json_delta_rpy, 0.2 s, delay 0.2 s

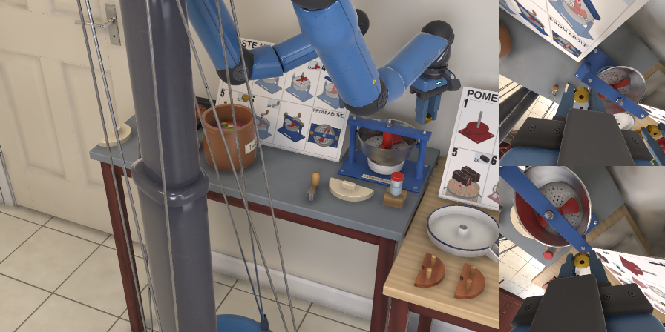R 585 -134 200, -1 0 -100, 99 -12 -1, 29. L 489 49 204, 0 0 -100, 76 -65 0, 29. Base. Camera -722 -1023 1087, 52 65 -56, 77 -64 -3

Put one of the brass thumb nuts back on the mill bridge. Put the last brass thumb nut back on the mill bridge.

{"right": {"position": {"x": 0.4, "y": 0.4, "z": -1.6}, "grip": 0.00}, "left": {"position": {"x": 2.0, "y": -1.2, "z": -11.8}, "rotation": {"roll": 0.1, "pitch": 0.4, "yaw": 0.4}, "grip": 0.00}}
